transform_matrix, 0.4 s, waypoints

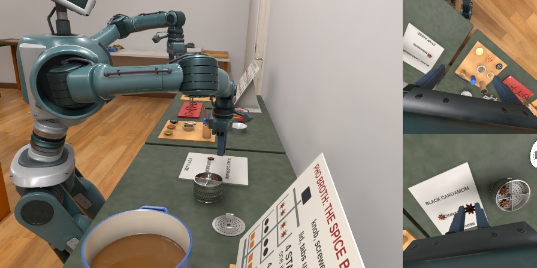R 489 -147 112, 1 0 -100, -56 -83 0, 23. L 424 240 310, 0 0 -100, 0 100 0, 110. Base. Camera 100 -1020 531, 32 88 -36, 95 -32 4
right matrix: 0.828 -0.561 0.011 0.489 -0.561 -0.828 -0.005 -0.147 0.012 -0.002 -1.000 0.112; gripper: 0.023
left matrix: -1.000 0.000 -0.001 0.424 0.000 1.000 -0.001 0.240 0.001 -0.001 -1.000 0.310; gripper: 0.110
base: 0.000 0.000 0.000

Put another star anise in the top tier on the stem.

right matrix: 0.828 -0.561 0.005 0.445 -0.561 -0.828 -0.008 -0.233 0.009 0.003 -1.000 0.118; gripper: 0.019
left matrix: -1.000 0.000 0.000 0.424 0.000 1.000 0.000 0.240 0.000 0.000 -1.000 0.310
